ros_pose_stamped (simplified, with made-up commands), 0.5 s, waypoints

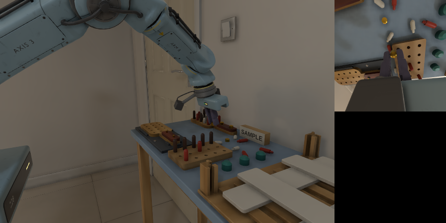R 730 -3 89, 26 0 -96, 2 -100 1, 13. Base. Camera 341 -554 278, 38 90 -23, 92 -40 -4
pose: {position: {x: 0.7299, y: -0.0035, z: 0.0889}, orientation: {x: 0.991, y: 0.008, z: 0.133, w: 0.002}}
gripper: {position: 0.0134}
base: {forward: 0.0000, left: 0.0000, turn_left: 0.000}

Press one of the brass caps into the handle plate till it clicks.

pose: {position: {x: 0.6306, y: 0.0555, z: 0.0803}, orientation: {x: 0.991, y: 0.009, z: 0.131, w: 0.001}}
gripper: {position: 0.0000}
base: {forward: 0.0000, left: -0.0001, turn_left: 0.000}
